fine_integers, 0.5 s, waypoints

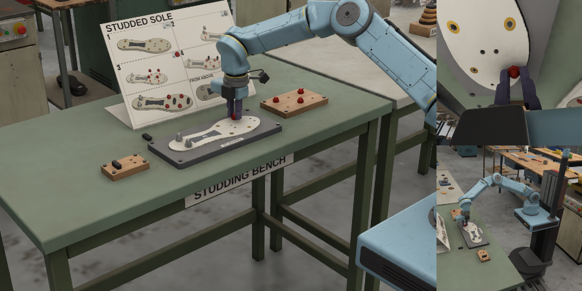R 714 88 919, 0 0 -100, 99 15 0, 16. Base. Camera -480 1065 1608, 71 -54 -45, -62 -79 -3
71439,8767,91893,-20430,-23866,45,1551,0,0,0

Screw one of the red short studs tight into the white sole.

71758,9551,91884,-29489,-10818,-22,0,2,14,0
